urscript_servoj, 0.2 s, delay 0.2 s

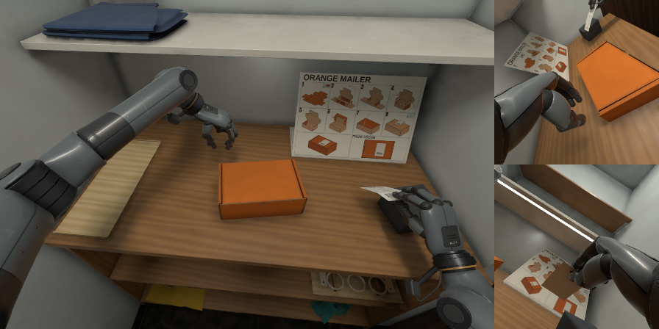R joints -49 68 1 133 78 44 -28, 444 -366 159, 92 11 -38, 37 4 93, 0, tips 17 39 123, 24 52 125, 6 51 124, -13 42 57. L joints 62 39 -45 74 94 -73 -45, 658 81 143, 0 -1 -100, -14 99 -1, 25, tips 16 -26 123, 25 -68 125, 6 -67 125, -13 -40 67. Torso joints 640. Base. Head 0 46. Camera 131 0 596, 70 0 -72, 0 -100 0
servoj([-0.8573, 1.1809, 0.0145, 2.3269, 1.3553, 0.7596, -0.4862]) # right
rq_move(255) # right
set_thumb([0.017, 0.039, 0.123]) # right
set_index([0.024, 0.052, 0.125]) # right
set_middle([0.006, 0.051, 0.124]) # right
set_ring([-0.013, 0.042, 0.057]) # right
servoj([1.0772, 0.6843, -0.7917, 1.2960, 1.6362, -1.2724, -0.7840]) # left
rq_move(188) # left
set_thumb([0.016, -0.026, 0.123]) # left
set_index([0.025, -0.068, 0.125]) # left
set_middle([0.006, -0.067, 0.125]) # left
set_ring([-0.013, -0.040, 0.067]) # left
set_torso([0.640])
set_base([0.000, 0.000, 0.0000])
set_head([-0.0011, 0.7990])

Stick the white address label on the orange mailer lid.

servoj([-0.5802, 0.9923, -0.1951, 2.4460, 1.6350, 0.6237, -1.0037]) # right
set_thumb([0.018, 0.047, 0.121]) # right
set_index([0.024, 0.047, 0.123]) # right
set_middle([0.006, 0.048, 0.122]) # right
servoj([1.0768, 0.6840, -0.7915, 1.2949, 1.6366, -1.2722, -0.7853]) # left
rq_move(189) # left
set_middle([0.006, -0.068, 0.125]) # left
